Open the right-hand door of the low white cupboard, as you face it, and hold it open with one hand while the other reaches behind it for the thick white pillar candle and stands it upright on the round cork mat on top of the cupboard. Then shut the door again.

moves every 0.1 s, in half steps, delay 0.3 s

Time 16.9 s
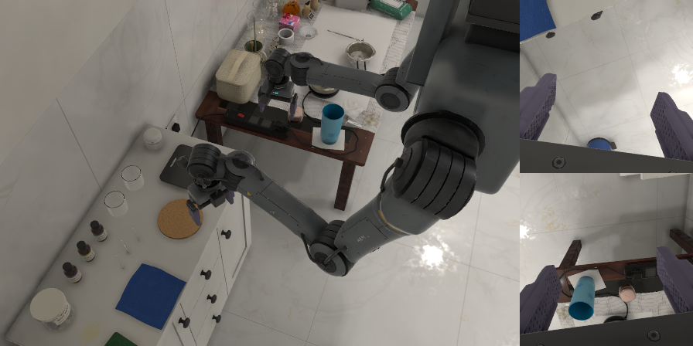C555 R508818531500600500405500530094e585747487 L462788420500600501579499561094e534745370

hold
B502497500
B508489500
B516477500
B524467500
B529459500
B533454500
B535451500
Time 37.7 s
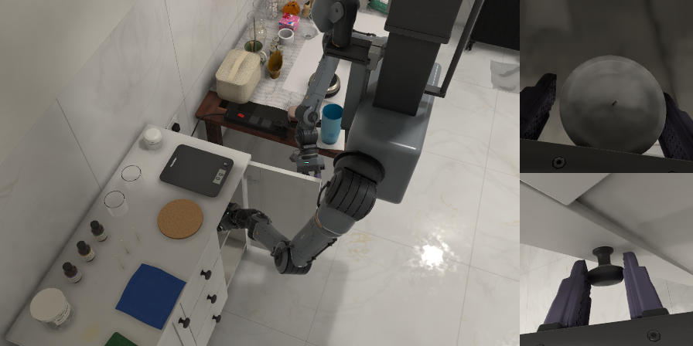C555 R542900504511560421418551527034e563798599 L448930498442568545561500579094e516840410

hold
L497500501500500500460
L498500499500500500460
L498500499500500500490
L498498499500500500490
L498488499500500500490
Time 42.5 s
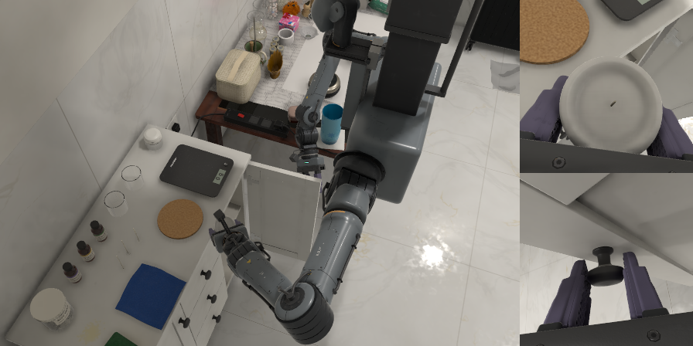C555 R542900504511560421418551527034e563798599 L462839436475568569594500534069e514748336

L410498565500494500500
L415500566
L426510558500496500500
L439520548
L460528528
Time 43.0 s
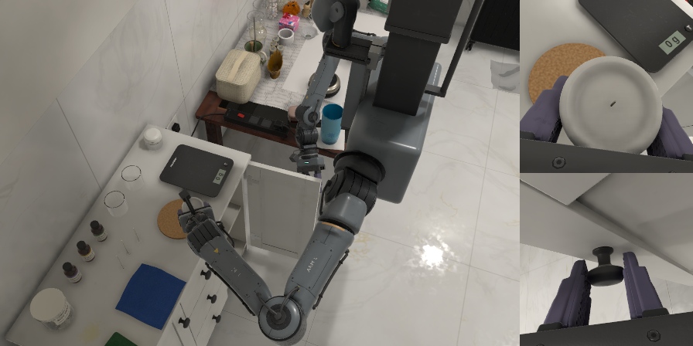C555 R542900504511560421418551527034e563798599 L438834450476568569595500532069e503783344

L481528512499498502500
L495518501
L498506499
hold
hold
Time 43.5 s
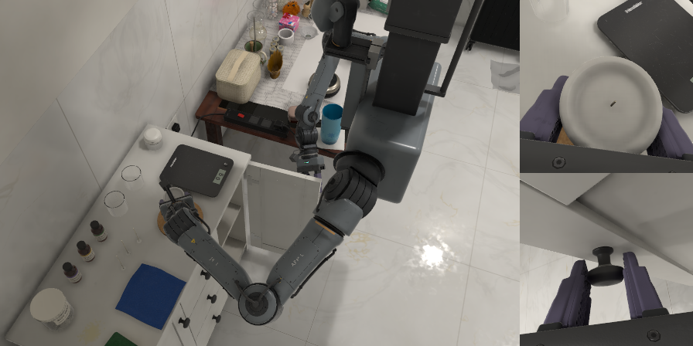C555 R542900504511560421418551527034e563798599 L425840461475568569594500534069e492796359

L498496499
hold
L498496499
L498496499
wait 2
L500504500
L499512502
L499514502
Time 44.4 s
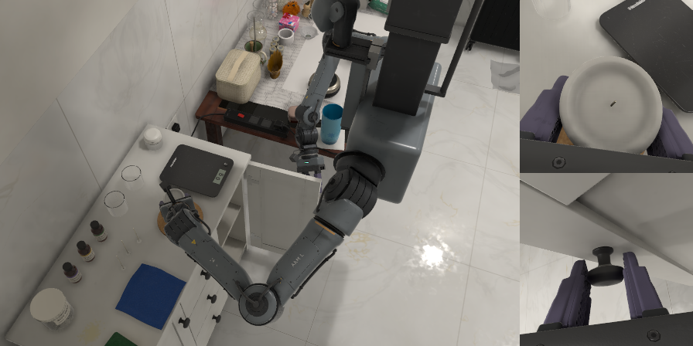C555 R542900504511560421418551527034e563798599 L425840460475568569594500535069e493796359

L497512501
L498510499
L497510501500500500525
hold
hold
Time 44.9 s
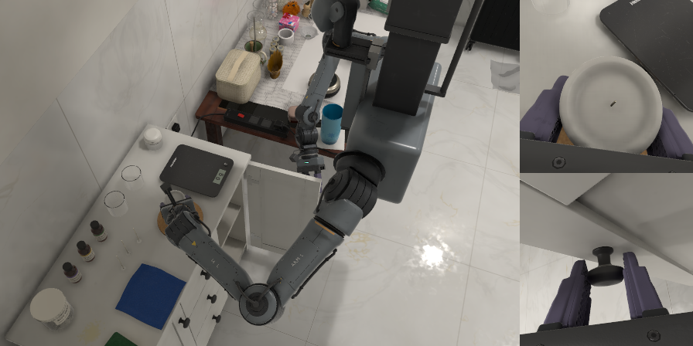C555 R542900504511560421418551527034e563798599 L425844461475568569594500535069e493797359

hold
L500502500
hold
hold
hold
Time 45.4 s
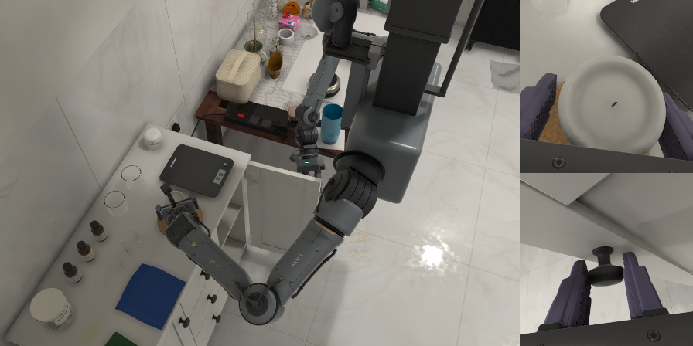C555 R542900504511560421418551527034e563798599 L424845461475568569594500534094e493798359

hold
hold
L500502500
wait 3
L504492486
L511484469
L517476447
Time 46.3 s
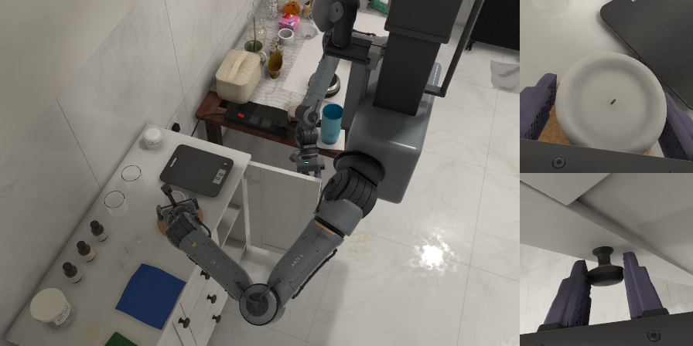C555 R542900504511560421418551527034e563798599 L425845461475568569594500535094e493798359

R497500498 L524468433
R494500487502508501500 L526460425
R488500472502514501500 L525454422
R480500456500522500500 L525454426
R472500442500530500500 L522458436
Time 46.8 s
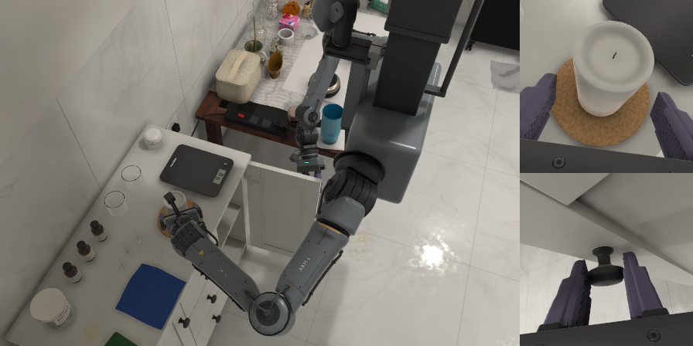C555 R542900503511560421419551528034e563798599 L430839448474568568594500535094e499790350

R462500434499534502500 L515468455
R456500432499536502500 L509478473
R452500437499536502500 L504490489
R448500439500534500500 L499496497
R443500443500534500500
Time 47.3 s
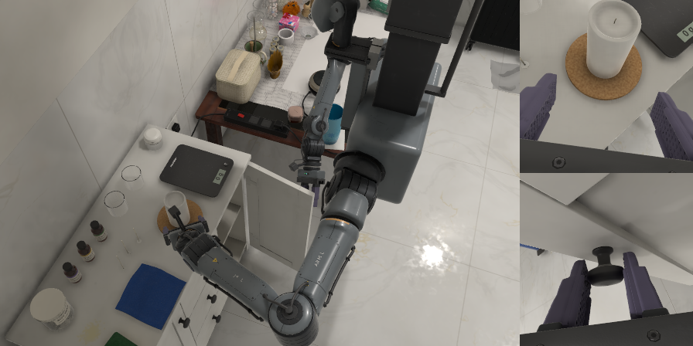C555 R535900488489561421429551549034e567806596 L436828431475568568594500535094e509763337

R439500446499536502500
R436500451499536502500e489544452
R433500456499534502500
R430500461500534500500
R425500465500534500500
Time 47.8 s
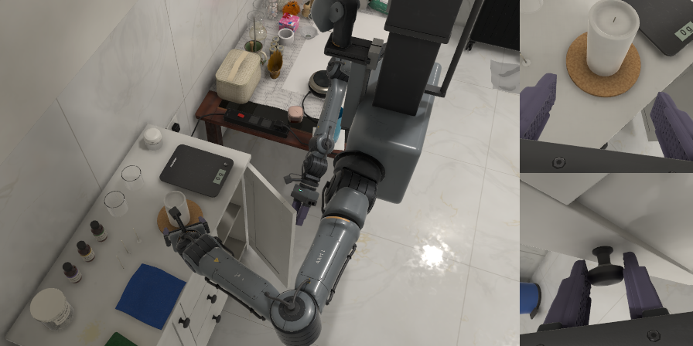C555 R521900471462561430451551571034e567819585 L436827430475568568594500535094e511759337

R424500471499534502500
R422500475501534503500
R421500481502534501500
R419500487502534501500
R421500493502534501500
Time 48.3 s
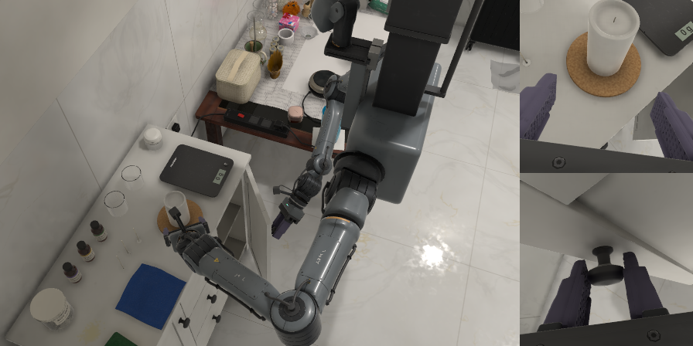C555 R501900460441561447478551583034e564830569 L436827430475568568594500535094e511759337

R419500499502534501500
R419500503502534501500
R423500508502534501500
R433500511502528501500
R446500512502524501500
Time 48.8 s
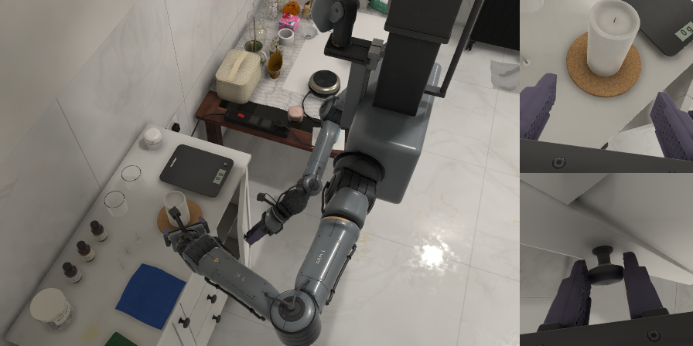C555 R479900457426561471508551586034e560837549 L436827430475568568594500535094e511759337

R463500511502516501500
R479500508500510500500
R487500506500506500500
R492500505502504501500 L504502500
R496500502
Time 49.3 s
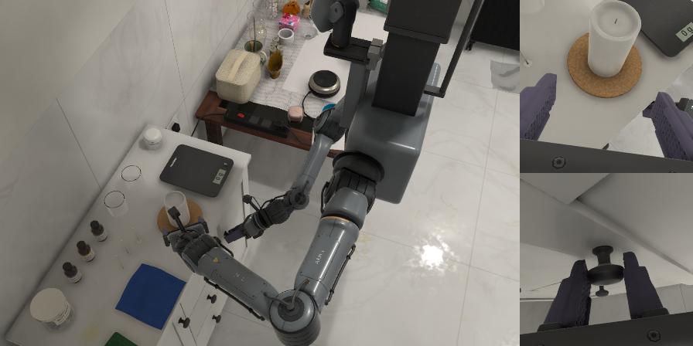C555 R463900460421561491530551581034e555837534 L435827430475568568594500535094e510759337

hold
hold
R499500502500500500521
hold
hold
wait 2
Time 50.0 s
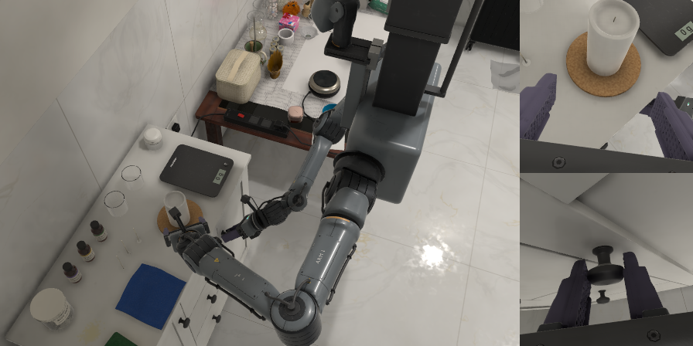C555 R461900460421561493532551580034e553837531 L436827430475568569594500535094e511759336

R499500497
R501498498500500500539
R513492501
R531484502
R551474504
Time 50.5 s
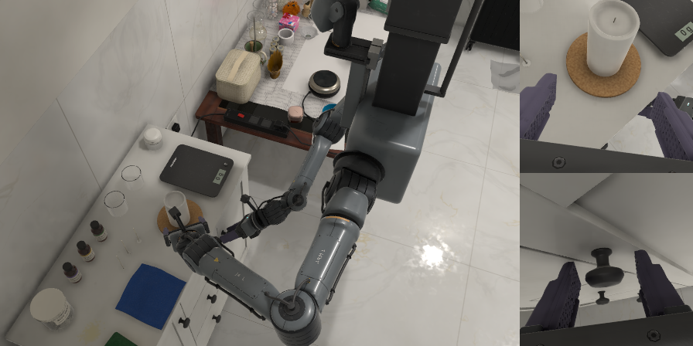C555 R461900460421561493532551580055e553837531 L436827430475568569594500534094e511759337

R564468505
R569466506
R565466504
R547474502
R530484501
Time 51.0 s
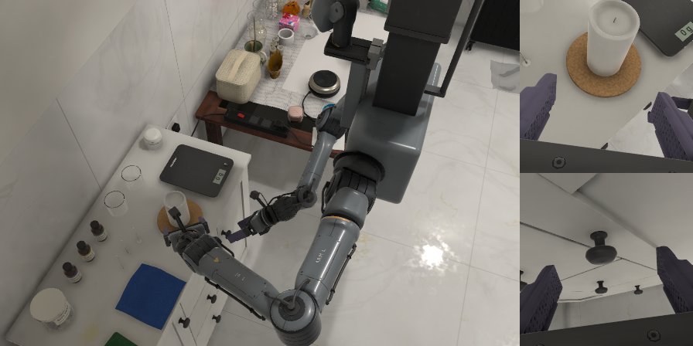C555 R471895461421561493532551580094e556838537 L436827430475568569594500534094e511759336

R513492501
hold
R500500500
hold
hold
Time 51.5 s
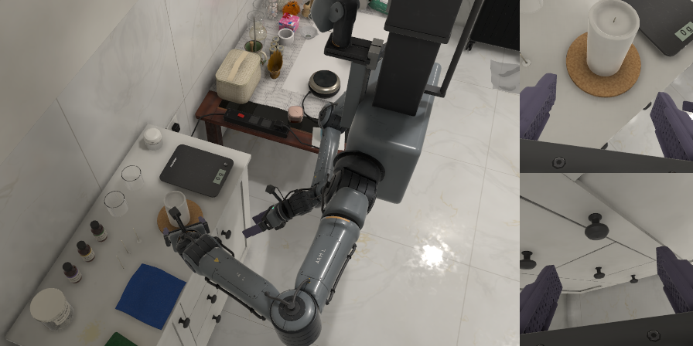C555 R483889462421561493532551580094e558838542 L436827430475568569594500534094e511759336

hold
hold
R499500497
hold
hold
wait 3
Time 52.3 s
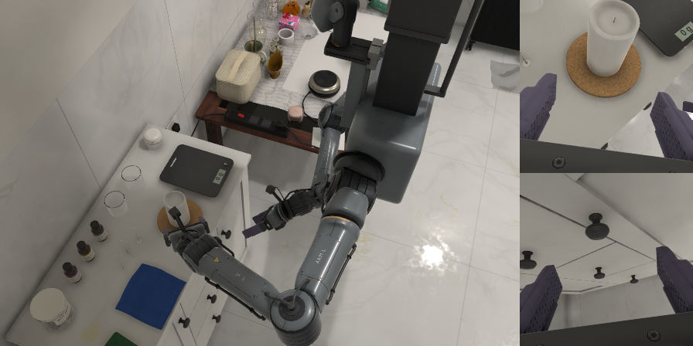C555 R482889462421561493532551580094e558838541 L436827430475568569594500535094e511759337

hold
hold
hold
hold
hold
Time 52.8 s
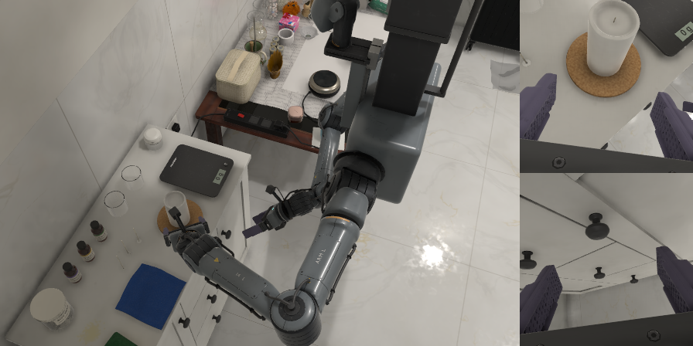C555 R482889462421561493532551580094e558838541 L436827430475568569594500535094e511759336

hold
hold
hold
hold
hold
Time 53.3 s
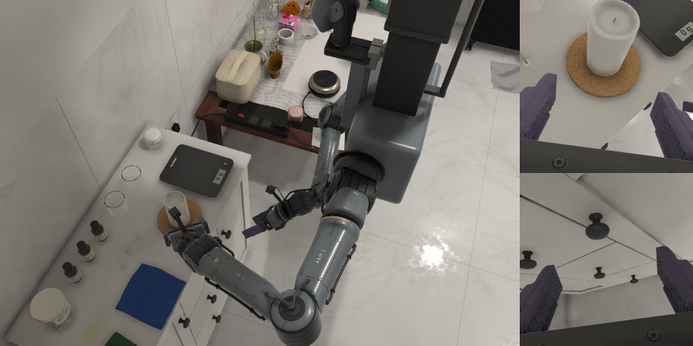C555 R482889462421561493532551580094e558838541 L436827430475568569594500535094e511759336

done
